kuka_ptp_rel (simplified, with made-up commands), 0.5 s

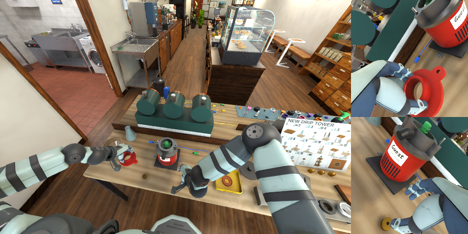R joints 99 -1 46 122 43 53 13, 361 24 890, -4 20 -98, 97 22 0, 49, tips 12 8 104, 20 70 105, 5 70 105, -8 34 55. L joints 88 92 71 129 37 25 -78, 389 333 949, -1 0 -100, -98 19 1, 44, tips 12 -11 105, 20 -68 105, 5 -68 105, -9 -36 47. Torso joints 828. Base. Head 10 45. Camera 134 18 1564, 70 12 -71, 17 -98 0

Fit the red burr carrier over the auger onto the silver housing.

R: PTP_REL {A1 -4.39, A2 -0.61, A3 -5.58, A4 -2.77, A5 -8.47, A6 3.67, A7 -5.25}
R: GRIP(49.4)
L: PTP_REL {A1 8.89, A2 -15.02, A3 15.41, A4 3.10, A5 24.58, A6 -6.48, A7 22.91}
L: GRIP(29.6)
SET_torso({t1 -1.7})
